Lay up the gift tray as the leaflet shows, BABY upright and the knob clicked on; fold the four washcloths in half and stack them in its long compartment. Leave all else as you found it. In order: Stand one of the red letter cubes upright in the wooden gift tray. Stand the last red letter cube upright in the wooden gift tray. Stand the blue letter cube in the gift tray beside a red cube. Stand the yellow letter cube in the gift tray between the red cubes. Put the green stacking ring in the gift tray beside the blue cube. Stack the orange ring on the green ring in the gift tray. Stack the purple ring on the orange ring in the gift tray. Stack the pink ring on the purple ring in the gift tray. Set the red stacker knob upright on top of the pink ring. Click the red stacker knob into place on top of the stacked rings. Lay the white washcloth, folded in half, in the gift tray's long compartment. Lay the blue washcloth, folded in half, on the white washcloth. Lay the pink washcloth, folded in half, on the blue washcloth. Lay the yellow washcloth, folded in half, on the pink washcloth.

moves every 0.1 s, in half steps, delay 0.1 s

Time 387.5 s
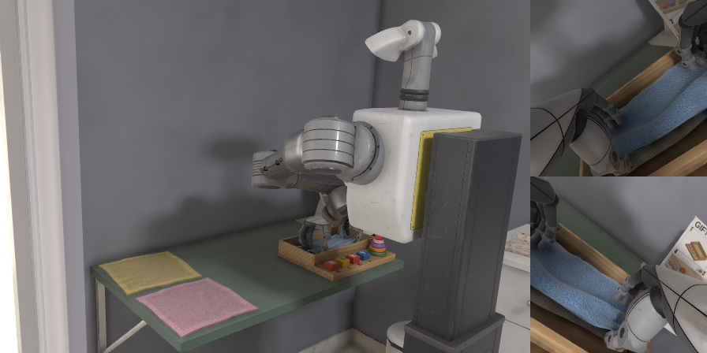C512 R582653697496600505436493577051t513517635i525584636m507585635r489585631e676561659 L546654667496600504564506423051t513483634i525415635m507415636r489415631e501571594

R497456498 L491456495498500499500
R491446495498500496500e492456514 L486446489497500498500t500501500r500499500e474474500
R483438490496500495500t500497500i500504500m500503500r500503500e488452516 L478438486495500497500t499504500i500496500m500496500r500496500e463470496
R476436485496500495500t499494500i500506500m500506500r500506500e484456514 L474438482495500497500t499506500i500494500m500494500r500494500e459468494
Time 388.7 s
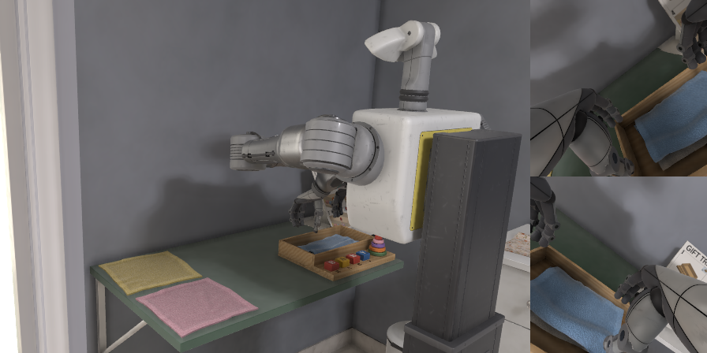C512 R574632692500600500435500576062t512512634i525590636m507590635r489591631e672546663 L538632662501600499563499423063t512489634i525410635m507409635r489409631e486558591

R488496488t500499500i500501500m500501500r500501500 L490496489t500501500i500499500m500499500r500499500
R478494479t499495500i500505500m500505500r500505500 L478494479t499505499i500495500m500495500r500495500
R462490467t499494500i500506500m500506500r500506500 L462492467t499506499i500494500m500494500r500494500
R451490458 L451492458502498501500
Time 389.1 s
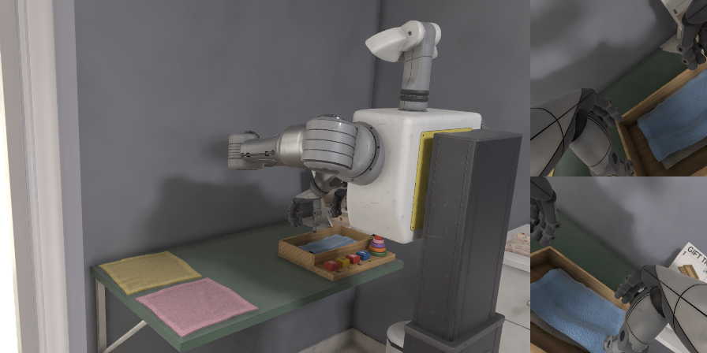C512 R572632691500600500435500576065t512510634i525592636m507592635r489592631e671547664 L536631660501600499564499423065t512490634i525408635m507408636r489408631e483557590

R436488447 L436490447
R427490439 L428490437e428492449
R421490430 L424490432
R421492430e421544526 L423492430
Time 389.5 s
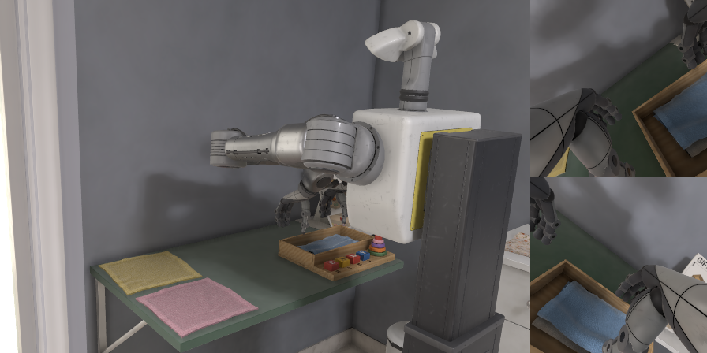C512 R560630681500600500435500576074t511506634i525596636m507596635r489597631e662554668 L524630650500600500564500423075t511495633i525404635m507403635r489403631e470555582

R423494430 L423494430
R426494429 L425494431500498500500
R427496427 L426496429
R424498428e401546508 L427498427
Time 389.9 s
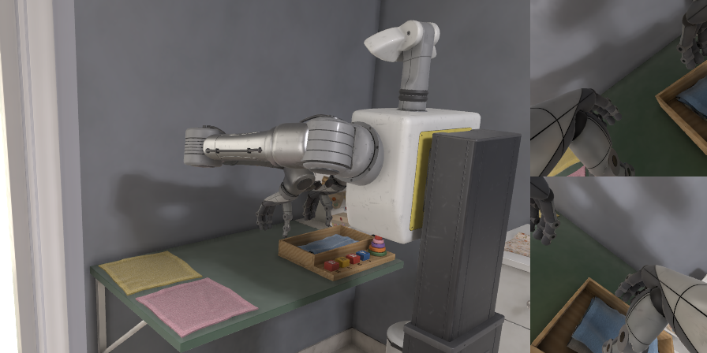C512 R544629667500600500436500577074t511506634i525596636m507596635r489597631e646564673 L508629636500600501564500424075t511495633i525404635m507403635r489403631e456552569

R424500428e397542503 L427500427
R425498426e396540497 L425500426
R427500427e396540490 L425500426
R427500427e396534486 L427500427
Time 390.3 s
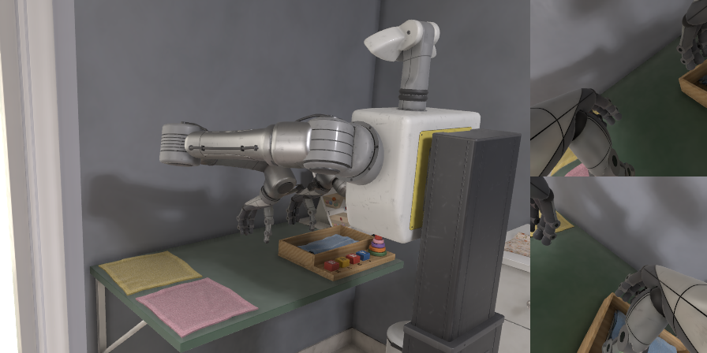C512 R529629653500600500436501576074t511506634i525596636m507596635r489597631e625573673 L493629622500600501565500424075t511495633i525404635m507403635r489403631e444548552

R428502426e395532480 L430502427
R428502426e396530474 L430504427
R430504427e400528467 L430504427
R430502427e404524462 L427502427
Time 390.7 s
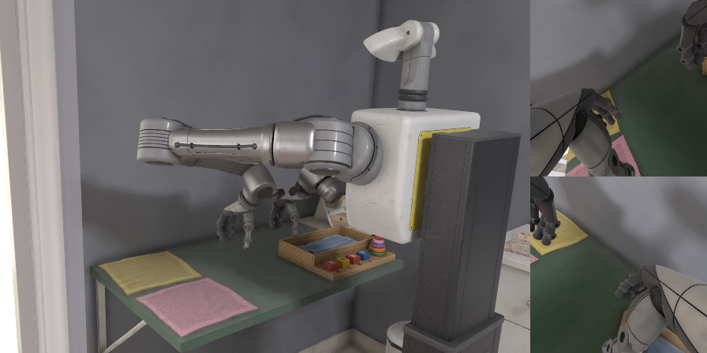C512 R514629638500600500436501576074t511506634i525596636m507596635r489597631e604580669 L478630607500600501565500424075t511495633i525404635m507403635r489403631e436544532

R430504427e406520459 L430504427
R432506428e408516455 L430506427
R431506429 L432508428
R431508429 L432508428
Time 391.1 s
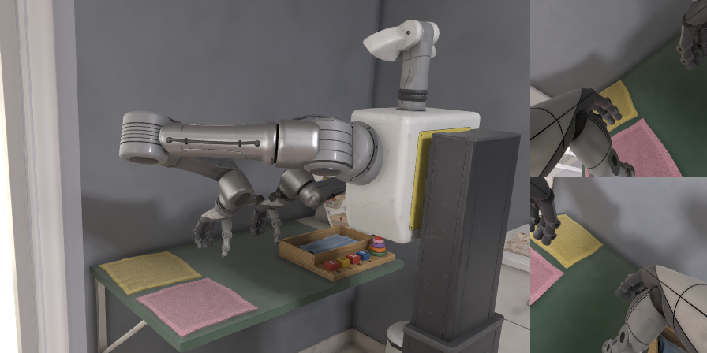C512 R499631623501600500435501576074t511506634i525596636m507596635r489597631e584584661 L463631592500600500565500424075t511495633i525404635m507403635r489403631e433538511

R432510428501498503500 L432510428
R434514427e424508440 L432512428500498500500
R435518430e428504437 L433516429
R436524433e435506434 L437524431
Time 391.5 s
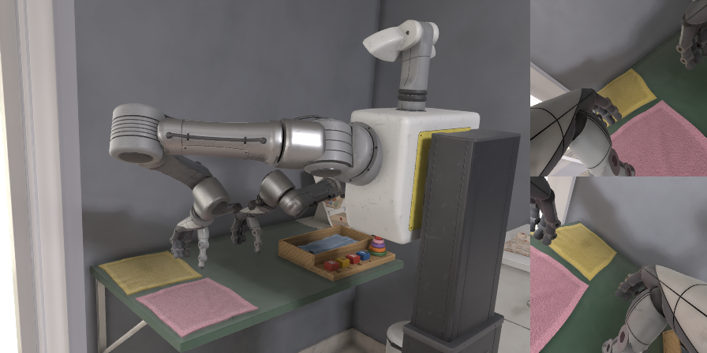C512 R484633608501600500435500576074t511506634i525596636m507596635r489597631e567587648 L448633578500600500565500424075t511495633i525404635m507403635r489403631e434533492

R444540438e446514434 L444542438
R457558448e462520439 L454558449
R471572466e481526451 L471570463
R484578481e493530461 L485576479
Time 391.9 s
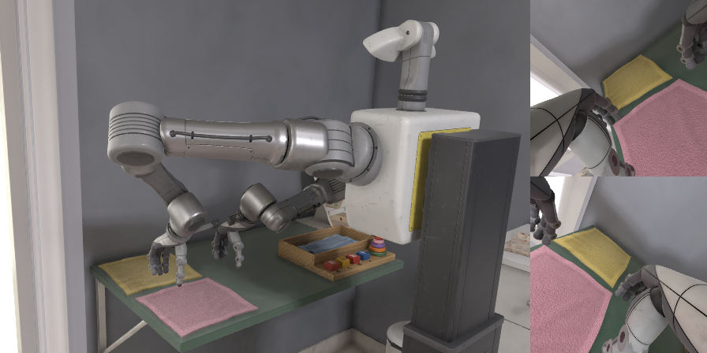C512 R472641595501600500435500576074t511506634i525596636m507596635r489597631e556590635 L436642565501600500565500424075t511495633i525404635m507403635r489403631e437533481

R495574490e502530471 L496572488
R500562496e504524479 L499560495
R503546499 L500542496
R503532499 L503530499
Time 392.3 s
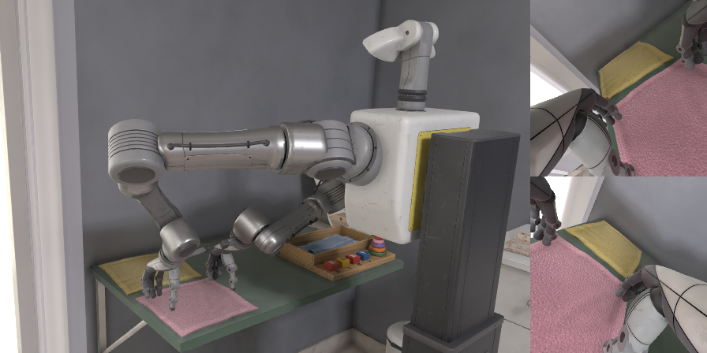C512 R469655592501600500435500576074t511506634i525596636m507596635r489597631e555595629 L433655562501600500565500424075t511495633i525404635m507403635r489403631e436542483

R503516499 L503514499
R504504500
L503498499
hold
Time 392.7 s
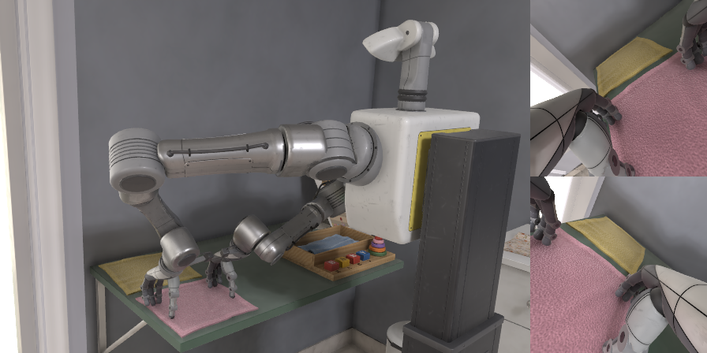C512 R469661592500600500435500576074t511506634i525596636m507596635r489597631e556597627 L433661561501600500565500424075t511495633i525404635m507403635r489403631e436546484

hold
hold
L503498502
R503498502
hold
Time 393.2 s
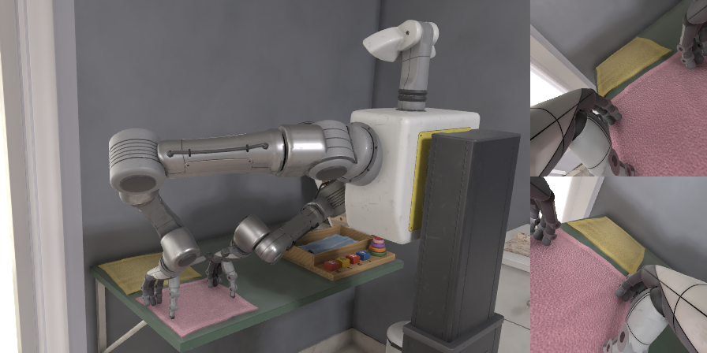C512 R469661592500600500435500576074t511506634i525596636m507596635r489597631e556597627 L433661562500600500565500424075t511495633i525404635m507403635r489403631e436546484

hold
hold
R503500499 L502498501
R503504499 L502500501
R503506499 L503502499
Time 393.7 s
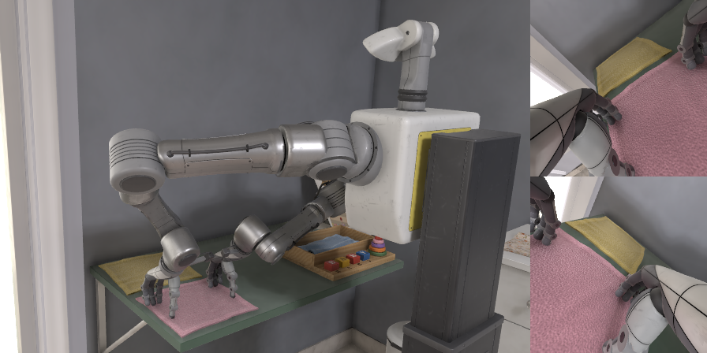C512 R469661593500600500435500576074t511506634i525596636m507596635r489597631e556597628 L433661562500600500565500424075t511495633i525404635m507403635r489403631e436546485

R503504499 L503504499
R503504499 L503504499
R503506499 L503506499
L503506499
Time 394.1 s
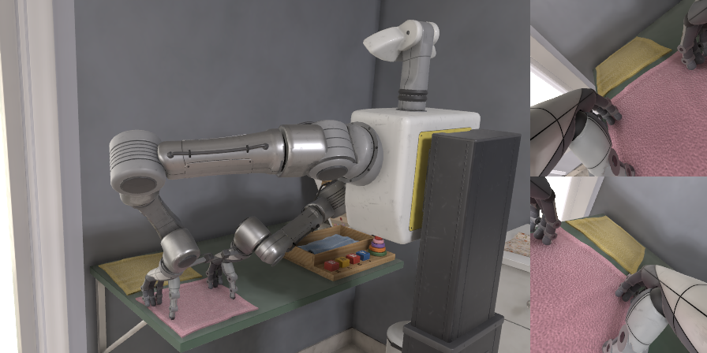C512 R469662593500600500435499576074t511506634i525596636m507597635r489597631e556598627 L433662562500600501565500424075t511495633i525404635m507403635r489403631e436547485

hold
Rt500503500r500498500 Lt500498501i500502500m500502500r500501500
Rt500501500i500498500m500498500r500499500 Lt500497501
Rt500503500i500497500m500496500r500497500 L504506498t501496500i500503500m500503500r500503500
Rt500507500i500498500m500498500r500496500 Lt501490500i500505500m500502500r500506500
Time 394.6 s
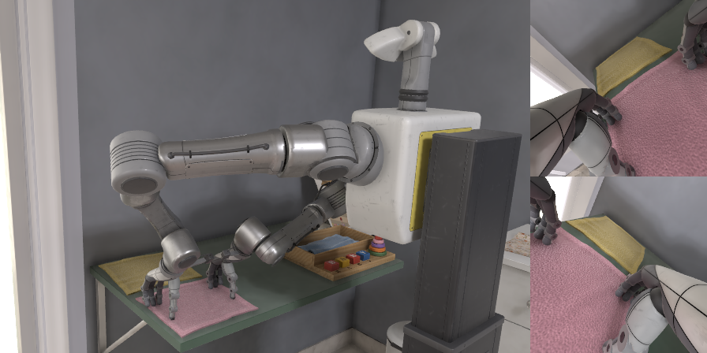C512 R469662593499600501435499576074t511506634i525596636m507597635r489596631e556598627 L433662562500600501565501424075t511495634i525404635m507404635r489404631e436547485

Rt501516500i499493500m500496500r500496500 Lt501481499i499509500m500504500
Rt502524499i499489500m500494500r500497500 Lt502475498i499513500m500507500
Rt501524498i499487500m500492500r500497500 L504504498t501477498i499513500m500509500r500503500
R504504500t501518498i500489500m500491500r500495500 Lt501485498i500510499m500509500r500506500
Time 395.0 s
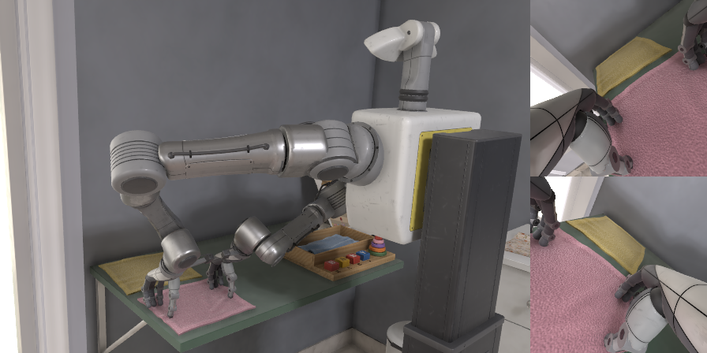C512 R469662593500600500435499576057t513519634i524590636m507593635r489591631e556598627 L433662562500600501565501424053t514479633i524412635m507407635r489409631e436547485

Rt500509499i500491499m500491500r500492500 Lt499495499i500506499r500505500
Rt499501500m500492500r500491500 L507504497t498506501i500501500m500502500r500501500
R505504496t499498501r500492500 L508504495t497515502i500495501m500499501r500496500
Rt499497501m500495500r500494500 Lt497517502i500494501
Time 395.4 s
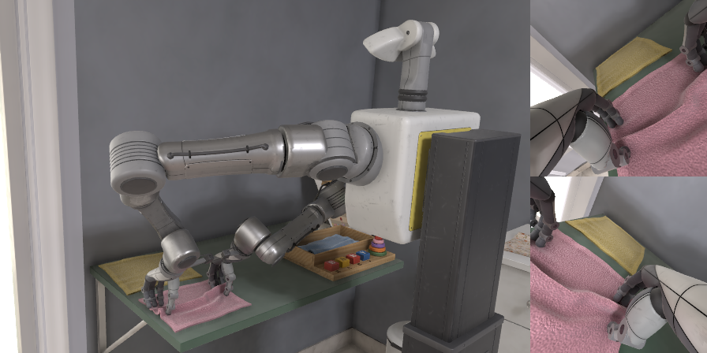C512 R469662593499600501435499576038t515531633i525583635m507586635r489584631e556598627 L433662562500600501565501424041t515471632i524417635m507412635r489414631e436547485

Rt499496501i500498500r500496500 Lt497516501i501494500m500499501r500497500
Rr500497500 Lt498514500i501494500
Rt499495500m500497500r500498500 Lt498512500
Li500496500
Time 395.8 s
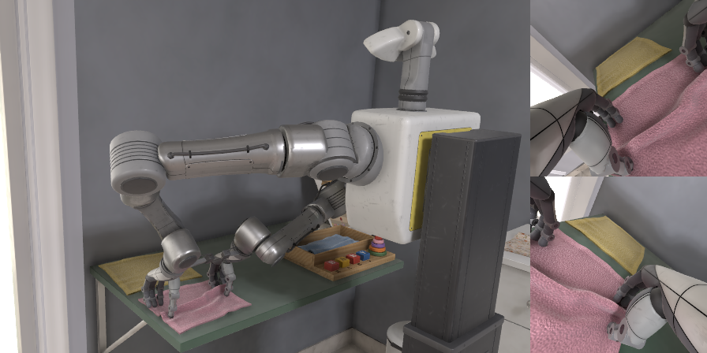C512 R469662593499600501435499576036t515530633i525581635m507583635r489577631e556598627 L433662562500600501565501424060t512487634i525411635m507410635r489410631e436547485

Rt499495501m500498500r500501500 Lt500501500i500499500r500501500
Rt498492501i500502500m500501500r500505500 Lt501490500i500504500m500502500r500505500
Rt498488501i500505500m500504500r500510500 Lt501482499i499509500m500504500
Rt498487501i500506501m500505501r500511500 Lt502474497i499513499m500507499r500504500
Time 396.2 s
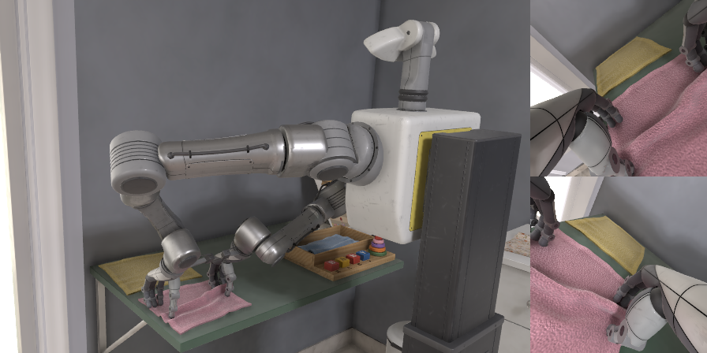C512 R469662593499600501435499576040t515526633i525582635m507583635r489579631e556598627 L433662562500600501565501424062t512488634i525411635m507410635r489413631e436547485

R504506498t498487501i500507501m500506501 Lt501478497r500503500
Rt498488501 Lt500489498i500508499m500508499r500505500
R503504499t498489500i501506500m500506501 Lt499499500m500506500r500508500
Rt498490500 Lt498503501
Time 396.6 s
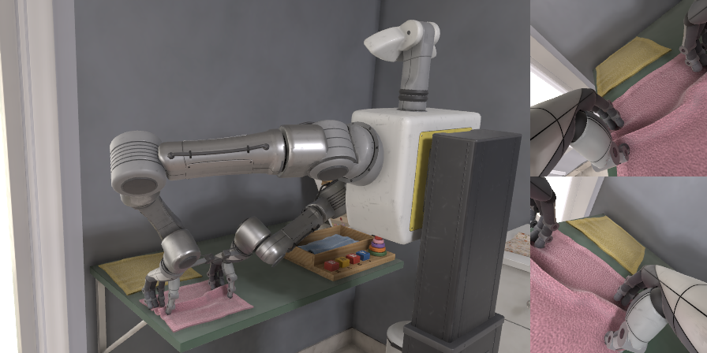C512 R470662592499600500435499576053t513517634i524586636m507586635r489589631e556598627 L433662562500600501565501424033t516467632i524420635m507417634r489418631e436547485

Rt499491500m499505501 Lt498504501i500503500m500503501r500505500
Ri500503500 L505506496t499505501r500503500
R504504500t500501500i500501500m500501500r500497500 Lt499505501i500501500r500501500
Rt501511499i500495500m500497500r500494500 L505504496t498509501i500498500m500499500r500496500
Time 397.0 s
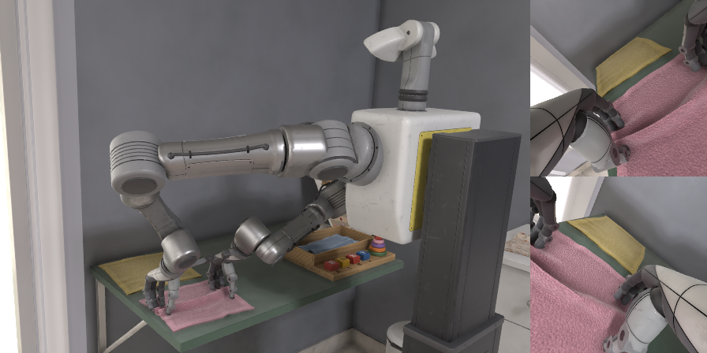C512 R470662592500600500435500576062t512510634i525589635m506588635r489589631e556598627 L433662562500600501565501424033t515470633i525421635m507419635r489425631e436547485

Rt501519498i499490499m500495499 Lt498513501i500494500m500496500r500490500
Rt502524497i499487499m500493499 Lt498514501i500493500m500495500r500489500
Rt501519497i499488499m500492499r500497500 Lt498513501i500493501m500495501r500493500
Rt500508499m500493500r500494500 L504504498t498511501i500494501
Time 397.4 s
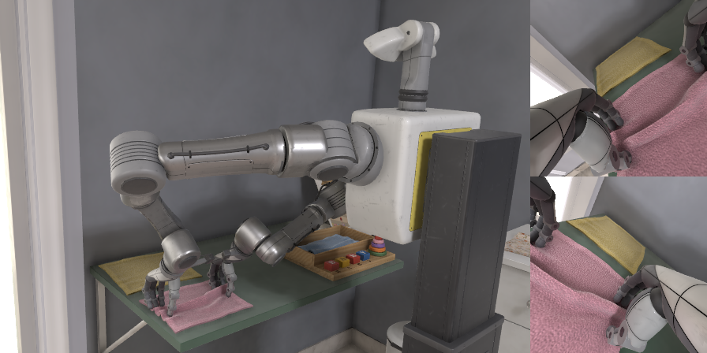C512 R470662592500600500435499576042t514525633i524582635m506585634r489583631e556598627 L433662562500600501565501424044t514477633i524418635m507417634r489416631e436547485

Rt499500501i500495500m500494501r500492500 Lt498510501i501494501m500495502
Rt498496502i500497500r500493500 Lt499509500
R504504498t498496501m500497500r500495500 Lt499508500m499495501
Rt499496501m500496500r500496500
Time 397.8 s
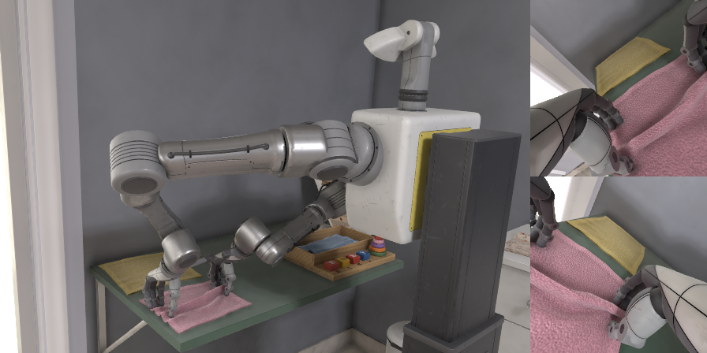C512 R470662592499600501435499576030t516532633i524577635m507578635r489575631e556598627 L434662561500600501565500424056t513486634i525414636m507415635r489413631e436547485

Rt499496501i500499500m500498500r500499500 Lt500498500i500501500m499500500r500503500
Rt498492501i500502500m500502500r500505500 Lt501487499i500506499m500503500r500506500
Rt498488501i501506500m500506500r500511500 Lt502479497i499510498m500506499
Rt498487501i501507501m500507501r500511500 Lt502475496i499512498m500506499
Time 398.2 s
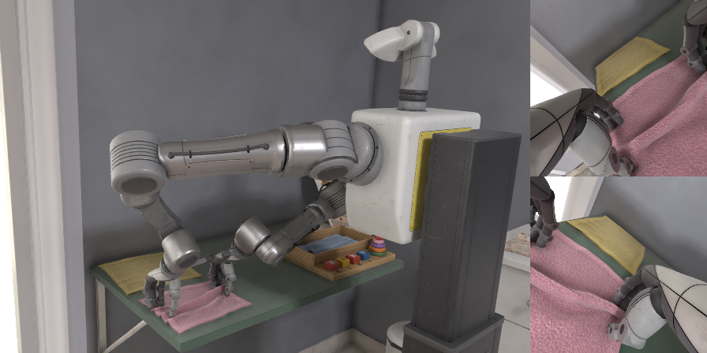C512 R470662592499600501435499576032t515529633i524577635m507578635r489575631e556598627 L434662562500600501565501424052t513484634i525416635m506415635r489417631e436547485

Rt498487501i501508501m500507501 L504504498t501484497i499510499m500507499r500504500
Rt498488501i500507501m500507501r500503500 Lt499496500i500505500m500505500r500505500
Rt498489500i500507500 Lt498503502m500505501r500506500
R503504502i500506500m500505501 L504504498t498505502r500505500
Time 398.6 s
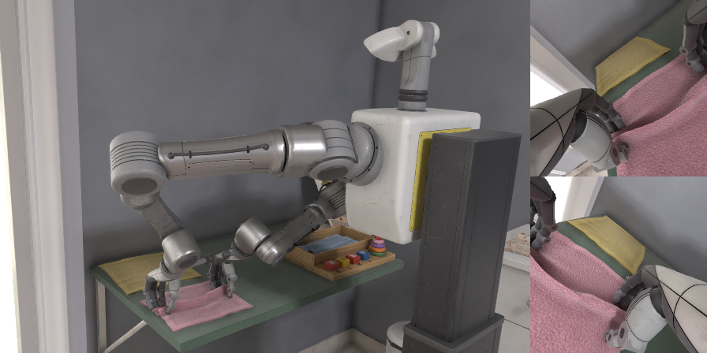C512 R470662592500600500435499576048t513519634i525583635m507584635r489585631e556598627 L434662562500600501565501424027t516466631i524425634m506421634r489423631e436547485

Rt499493500i500505500m500504501 L504506498t498505502i500501501r500504500
Lt499504501m500503500r500504500
Rt500499501i500502501m500503501r500499500 Lt499504501m500503500
R502504501t501508500i500497500m500499500r500496500 Lm500504500r500503500
